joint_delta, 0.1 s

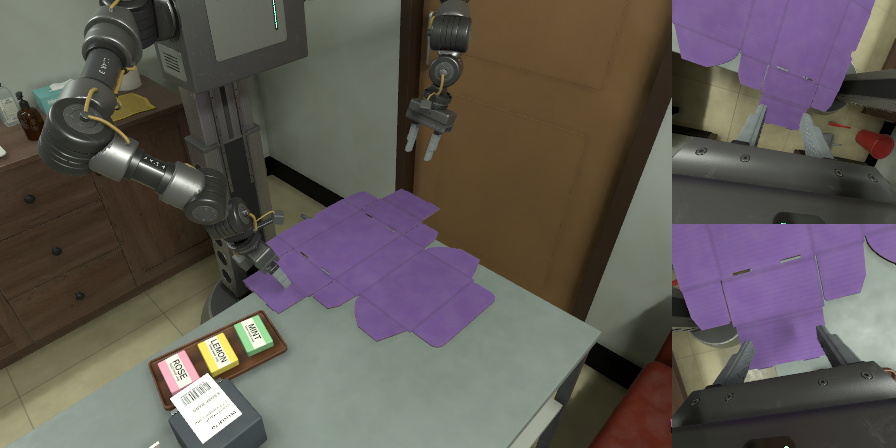R joints 75 44 -119 99 -34 -4 50, 459 -245 836, 4 37 -93, 100 -3 3, 87. L joints 93 36 -112 99 -58 12 70, 507 206 984, -10 -28 -96, -99 -9 13, 48. Torso joints 847. Base. Camera 1193 -676 1609, -60 52 -61, 68 73 -5

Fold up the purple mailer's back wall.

R471498503453528547465509 L471491504390511623442500 B500500500
